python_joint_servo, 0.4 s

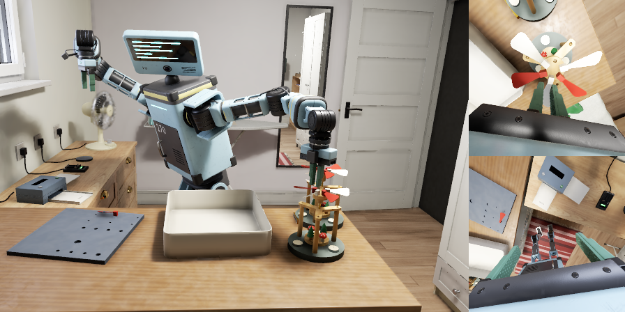R joints 139 28 -78 89 -60 115 -109, 412 -131 490, 0 0 -100, 0 -100 0, 110. L joints 81 132 -86 64 113 -84 -58, -52 817 255, 1 0 -100, -18 98 0, 14. Torso joints 473. Base. Camera 871 1632 666, -56 -78 -27, -82 58 3
right.servo_j([2.417, 0.487, -1.366, 1.561, -1.051, 1.999, -1.903])
right.gripper.move(0.110)
left.servo_j([1.415, 2.299, -1.496, 1.111, 1.972, -1.461, -1.013])
left.gripper.move(0.014)
torso.move(0.473)
base.move(0.000, 0.000, 0.000)

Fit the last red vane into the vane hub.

right.servo_j([2.420, 0.486, -1.365, 1.559, -1.050, 2.000, -1.903])
left.servo_j([1.363, 2.434, -1.433, 1.551, 1.968, -1.374, -0.820])
left.gripper.move(0.029)
